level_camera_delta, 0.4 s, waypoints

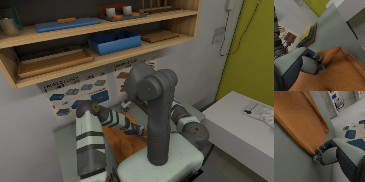R -136 786 896, -12 98 13, -89 -5 -45, 5, tips 13 29 104, 17 49 106, 3 45 105, -11 47 102. L -17 780 646, 2 100 5, -44 6 -90, 9, tips 13 -27 104, 18 -46 105, 3 -51 105, -11 -49 102. Base. Camera 800, -3 55 83, 100 6 0

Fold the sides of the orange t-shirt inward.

R499501500500500499495t500508500i500501499m500493500r500492500 L499500498500500500491t500493500i500507499m500508500r500509500 B500500500
